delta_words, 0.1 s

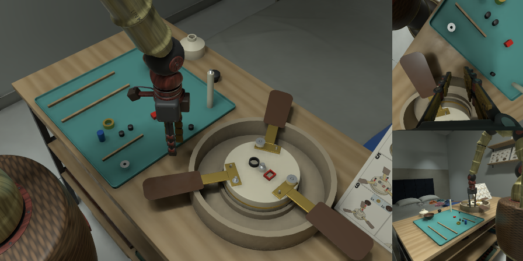R -67 769 653, 1 100 0, 6 0 100, 34. Base. Camera 868, -1 74 67, 100 1 0

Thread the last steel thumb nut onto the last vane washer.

R left 57 down 7 near 3 ccw 16 tipleft 1 B500500500
